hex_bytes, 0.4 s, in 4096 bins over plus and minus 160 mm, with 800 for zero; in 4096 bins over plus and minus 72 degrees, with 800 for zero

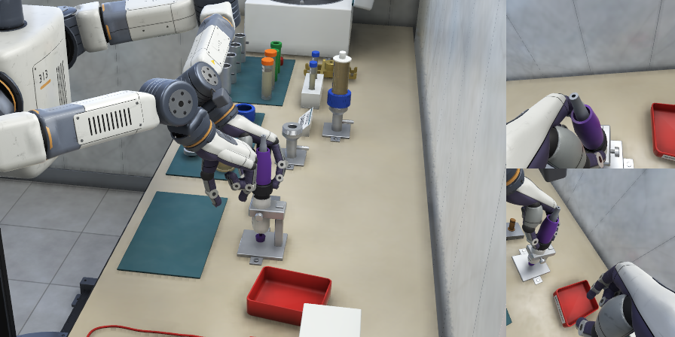R -23 682 1169, 2 100 0, 93 -2 37, 17, tips 15 24 124, 15 69 126, 7 43 74, -10 40 66, -21 39 60. L 34 753 1343, 12 91 -39, -96 0 -29, 32, tips 15 -22 124, 24 -70 125, 6 -70 125, -10 -40 60, -21 -40 54. Camera 897, 1 47 88, 100 -2 0

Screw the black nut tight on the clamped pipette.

7FF7FF800800800800D158008008008008008008008008008008008008008008008077FB8066537F8BA4D0E80A7A87CE7F88237F18018257E98037ED7DA7FD7F27E5
